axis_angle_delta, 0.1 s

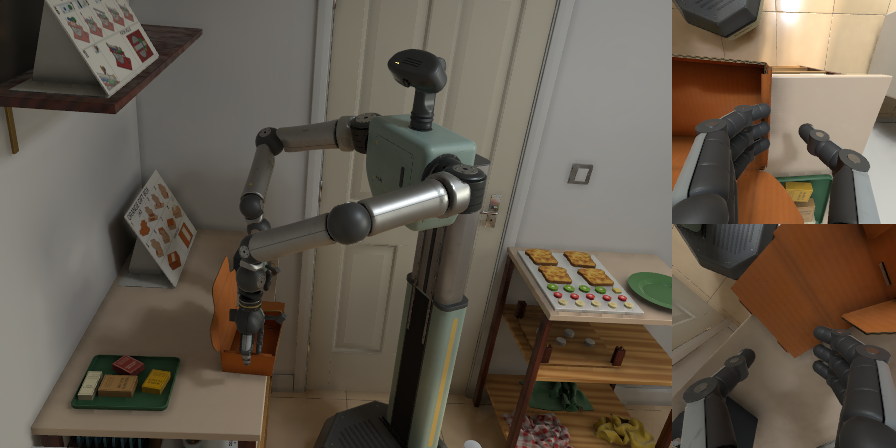R 436 -251 893, 0 0 -100, 90 43 0, 68, tips 0 -43 145, 23 42 146, 0 42 147, -23 42 147. L 593 93 940, 3 6 -100, 50 87 6, 33, tips 0 27 145, 23 -24 146, 0 -24 146, -23 -24 146. Base. Camera 1047 1286 1972, -45 -78 -44, -88 46 8

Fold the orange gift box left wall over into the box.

right position: 0.0 0.0 0.0; gripper: 6.9; thumb: 0.0 0.0 0.0; index: 0.0 0.1 0.0; middle: 0.0 0.0 0.0; ring: 0.0 0.0 0.0
left position: -0.2 -0.1 -1.2; gripper: 3.4; thumb: 0.0 0.0 0.0; index: 0.0 -0.1 0.0; middle: 0.0 -0.1 0.0; ring: 0.0 -0.1 0.1
base: 0.0 0.0 0.0
